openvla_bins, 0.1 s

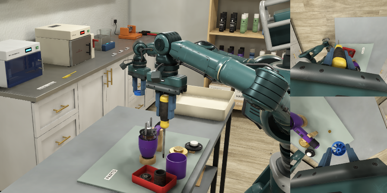R -29 -25 1751, -2 94 33, -67 -26 70, 44. L 59 49 1089, -2 95 32, -81 -20 55, 29. Base. Camera 1622, 2 -94 -33

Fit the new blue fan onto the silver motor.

128 128 128 128 128 128 96 128 128 128 128 128 128 2 127 127 120
